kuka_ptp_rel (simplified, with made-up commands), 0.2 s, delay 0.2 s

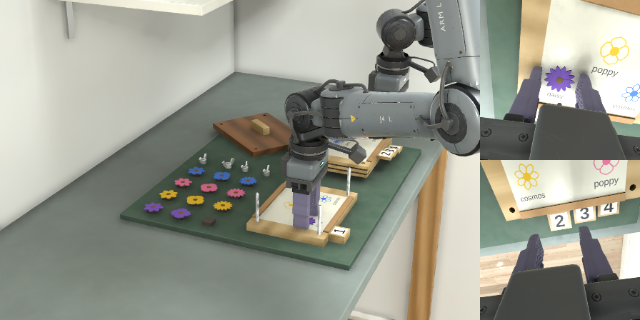R joints -40 19 -21 126 2 -83 26, 168 -181 111, 0 0 -100, 1 -100 0, 46. L joints -23 13 -30 106 8 -79 26, 233 129 40, 1 0 -100, 4 -100 0, 44. Torso joints 741. Base. Camera -207 1351 737, 39 -83 -41, -91 -42 -1

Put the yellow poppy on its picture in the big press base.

R: PTP_REL {A1 -0.04, A2 -0.01, A3 0.05, A4 0.03, A5 -0.01, A6 -0.01, A7 -0.03}
L: PTP_REL {A1 1.40, A2 -0.46, A3 0.90, A4 3.57, A5 -0.78, A6 -5.03, A7 -1.29}
